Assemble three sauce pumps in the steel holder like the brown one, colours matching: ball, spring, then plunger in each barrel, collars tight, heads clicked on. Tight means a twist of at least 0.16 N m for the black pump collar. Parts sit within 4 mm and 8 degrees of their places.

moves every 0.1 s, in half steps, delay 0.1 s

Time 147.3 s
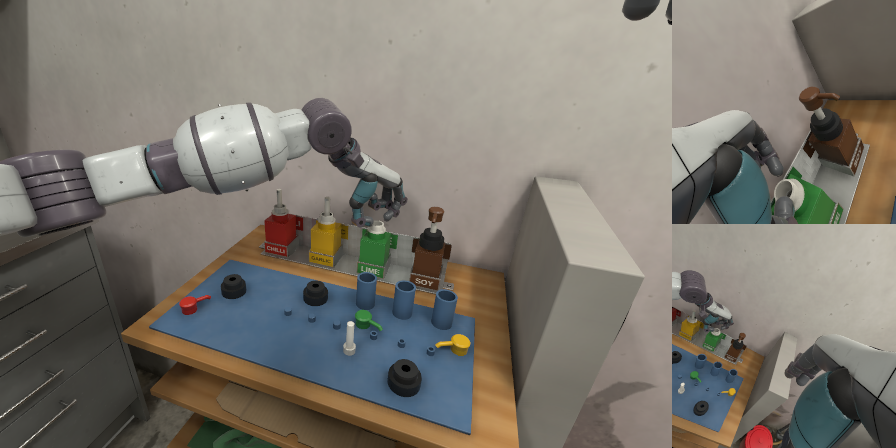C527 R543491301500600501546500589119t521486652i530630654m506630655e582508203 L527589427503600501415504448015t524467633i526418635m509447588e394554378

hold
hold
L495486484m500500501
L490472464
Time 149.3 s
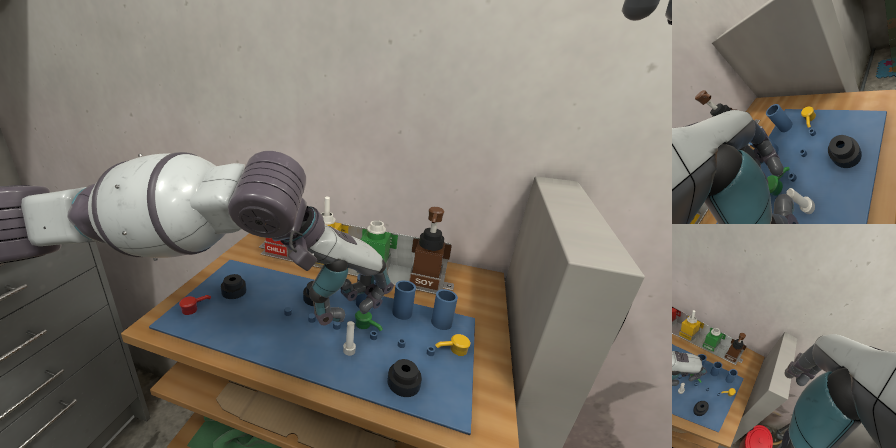C527 R543491301500600501546500589119t521486652i530630654m506630655e582508204 L509599362500600501412500453014t524466633i526418635m509446593e375566377

L500504500
L500522500
L502540499
L502544499
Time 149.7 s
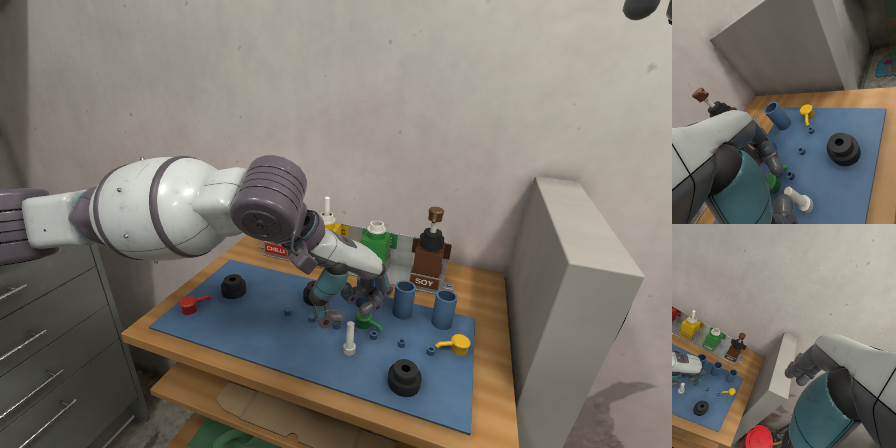C527 R543491301500600501546500589119t521486652i530630654m506630655e582508204 L509602362499600500412499453014t524466633i526418635m509446593e374567377

L500534500
L501518502
hold
L500500500
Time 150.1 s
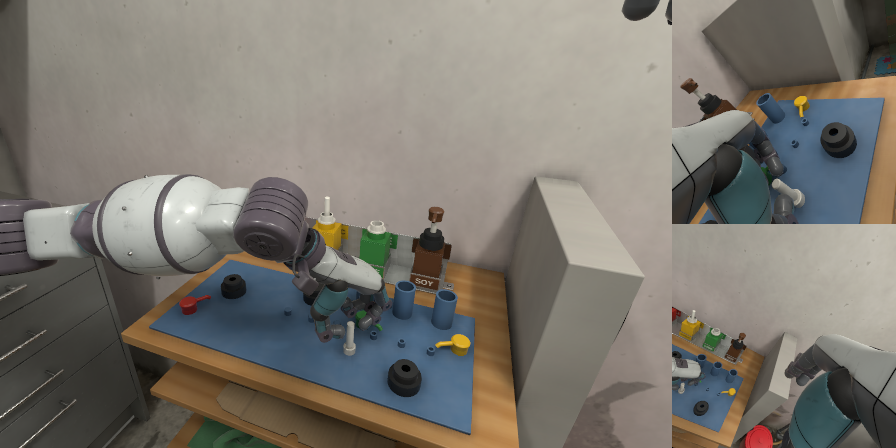C527 R543491301500600501546500589119t521486652i530630654m506630655e582508204 L509608362499600500412499453014t524466633i526418635m509446593e374571375

hold
Lt500499500i500502500
Lt500496500i500505500
Li500505500
Li501505500
Lt500498500i501505500
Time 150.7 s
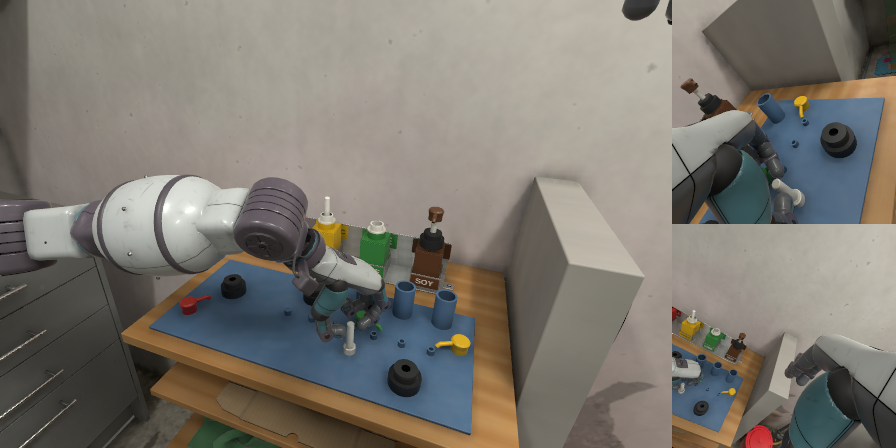C527 R543491301500600501546500589119t521486652i530630654m506630655e582508204 L509608362499600500412500453009t524463633i526422635m509446593e374571375

Li501505500
Lt500498500i500505500
Lt500497500i500505500
Lt500496500i501505500
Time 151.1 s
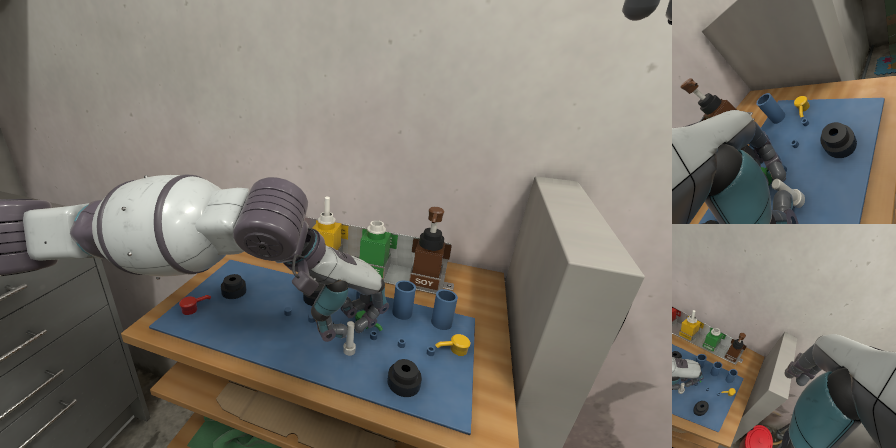C527 R543491301500600501546500589119t521486652i530630654m506630655e582508204 L509608362499600500412500453004t524461633i527427636m509446593e374571375

Lt500496500i501505500
Lt500499499i500501499
Lt500497498i500503497m500500497
L500502500t501495497i501504496m500501496
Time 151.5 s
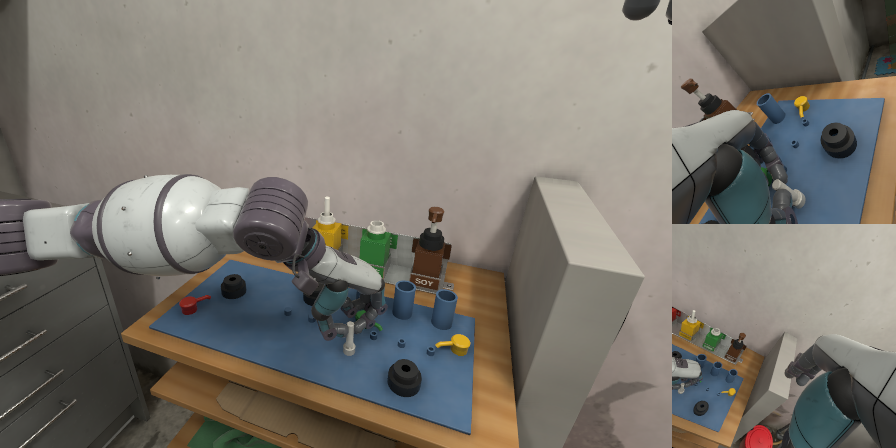C527 R543491301500600501546500589119t521486652i530630654m506630655e582508204 L509608362499600500412500453000t524459634i527431636m509446593e374571375

hold
Lt501494498i501506498m500500496
Lm500500496
Lm500500496
